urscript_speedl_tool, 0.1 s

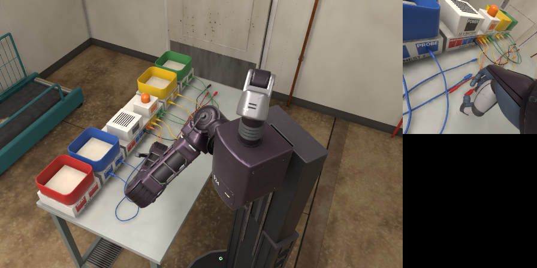R -174 1185 987, -20 97 -15, 2 16 99, 13, tips 14 22 91, 14 58 91, 5 36 62, -8 34 55, -18 33 50. Base. Camera 1262, 3 70 71, 100 -4 0

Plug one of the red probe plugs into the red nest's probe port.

speedl(in_tool([0.010, 0.028, 0.029, 0.04, 0.17, -0.91]), a=5)
rq_move(214)
set_thumb([0.000, 0.000, 0.000])
set_index([0.000, 0.000, 0.000])
set_middle([0.000, 0.000, 0.000])
set_ring([0.000, 0.000, 0.000])
set_little([0.000, 0.000, 0.000])
set_base([0.000, 0.000, 0.00])
